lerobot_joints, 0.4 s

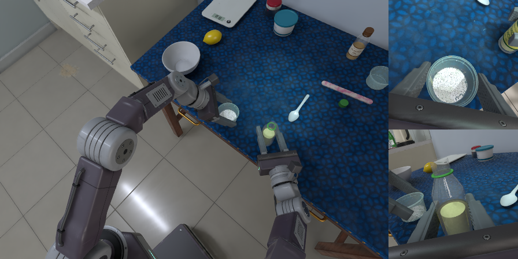R joints -14 68 71 125 52 33, 662 140 58, 57 81 -17, 82 -57 0, 43. L joints 22 51 72 47 45 92, 629 276 34, 50 -35 -79, -57 -82 0, 76. Torso joints 479. Camera 347 2 774, 18 38 -91, 75 -65 -12
{"right_j1.pos": -14.3, "right_j2.pos": 67.9, "right_j3.pos": 71.2, "right_j4.pos": 125.2, "right_j5.pos": 51.7, "right_j6.pos": 32.8, "right_grip.pos": 39, "left_j1.pos": 22.4, "left_j2.pos": 50.8, "left_j3.pos": 72.2, "left_j4.pos": 47.0, "left_j5.pos": 45.2, "left_j6.pos": 91.9, "left_grip.pos": 69, "t1.pos": 478.8}

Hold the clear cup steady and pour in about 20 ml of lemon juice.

{"right_j1.pos": -14.3, "right_j2.pos": 67.1, "right_j3.pos": 71.6, "right_j4.pos": 124.9, "right_j5.pos": 51.4, "right_j6.pos": 33.0, "right_grip.pos": 37, "left_j1.pos": 22.4, "left_j2.pos": 50.9, "left_j3.pos": 72.1, "left_j4.pos": 47.0, "left_j5.pos": 45.2, "left_j6.pos": 92.0, "left_grip.pos": 68, "t1.pos": 478.8}
